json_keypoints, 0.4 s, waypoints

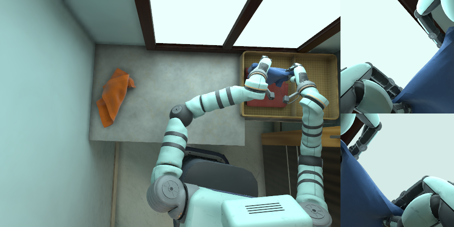R 612 -190 981, 32 11 -94, 93 14 33, 4, tips 14 28 104, 19 43 106, 2 47 104. L 618 -75 984, 31 -12 -94, -92 23 -33, 4, tips 13 -27 104, 18 -42 105, 2 -44 104. Base. Camera 237 246 1989, 11 2 -99, 18 -98 0
{"right": {"points": [573.5, -203.1, 1094.0, 600.3, -191.7, 976.9, 623.0, -188.4, 985.0], "thumb": [13.7, 27.8, 104.1], "index": [18.6, 42.9, 105.7], "middle": [2.5, 46.5, 103.8]}, "left": {"points": [580.3, -61.3, 1096.6, 607.1, -72.6, 979.6, 628.7, -77.9, 987.4], "thumb": [12.7, -26.7, 104.2], "index": [18.4, -42.0, 105.5], "middle": [2.3, -43.6, 103.8]}, "base": [0.0, 0.0, 0.000]}

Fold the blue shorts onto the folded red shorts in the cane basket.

{"right": {"points": [572.0, -194.7, 1096.1, 601.4, -184.0, 979.8, 620.0, -181.2, 986.5], "thumb": [17.1, 61.2, 87.0], "index": [13.9, 17.5, 90.6], "middle": [3.6, 38.2, 99.5]}, "left": {"points": [579.3, -52.5, 1097.8, 607.9, -65.0, 981.5, 626.2, -69.5, 988.2], "thumb": [16.9, -60.3, 87.3], "index": [13.9, -16.1, 90.2], "middle": [3.7, -35.9, 99.7]}, "base": [-3.2, -24.3, -0.054]}
